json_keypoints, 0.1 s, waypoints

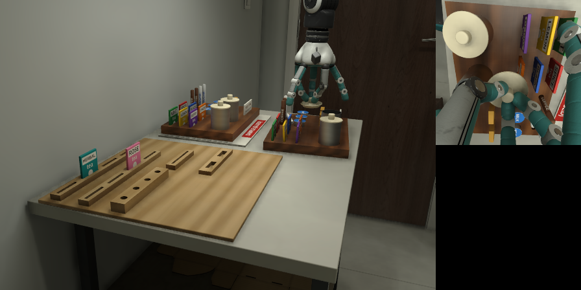R 444 -253 932, 1 1 -100, 70 -71 0, 10, tips 0 -14 147, 89 -29 145, 7 10 147, -8 11 146, -92 -30 144. Base. Camera 292 881 1174, 33 -88 -33, -93 -36 1
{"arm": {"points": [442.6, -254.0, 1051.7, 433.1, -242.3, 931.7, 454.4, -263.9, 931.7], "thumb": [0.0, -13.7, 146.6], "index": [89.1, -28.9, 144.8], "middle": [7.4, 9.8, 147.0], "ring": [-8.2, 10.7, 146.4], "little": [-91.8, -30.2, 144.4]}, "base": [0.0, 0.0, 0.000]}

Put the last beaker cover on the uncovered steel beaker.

{"arm": {"points": [409.5, -277.1, 1051.7, 402.9, -269.6, 931.7, 417.0, -283.8, 931.7], "thumb": [0.0, -4.0, 140.7], "index": [89.2, -28.9, 144.7], "middle": [1.5, 2.1, 142.1], "ring": [-3.2, 3.7, 141.8], "little": [-92.5, -29.7, 144.0]}, "base": [-0.1, 0.5, 0.000]}
